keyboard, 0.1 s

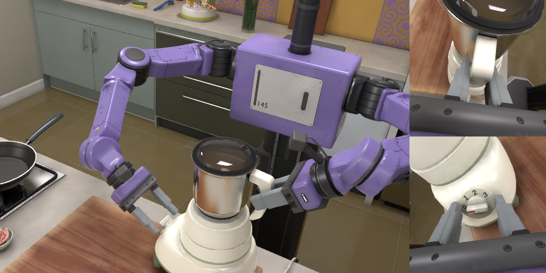R -51 665 708, 73 56 -39, -62 32 -71, 52. L 141 499 605, -68 64 36, 47 0 88, 26. Camera 806, 3 52 85, 100 -7 0

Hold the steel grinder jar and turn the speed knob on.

L> x26
